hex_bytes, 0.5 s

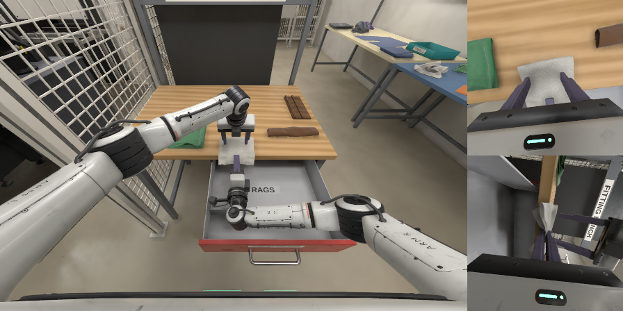R 12 509 428, 0 11 99, 0 -99 11, 5. L 8 469 496, 0 94 35, 100 0 0, 80. Base. Head 0 49. Camera 1371, 0 75 66, 100 0 0

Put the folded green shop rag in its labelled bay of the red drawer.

8058FF70F98480A800F4397D34374480284980460B800800800800800
